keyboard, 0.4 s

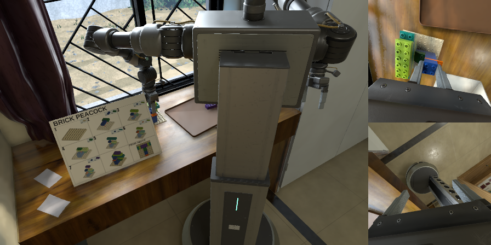R 539 708 989, -6 94 -35, 23 -32 -92, 110. L -214 835 1168, -1 100 0, 48 0 -88, 30. Base. Camera 924, -3 63 78, 100 5 0

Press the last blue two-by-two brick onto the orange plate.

L> r4 z17
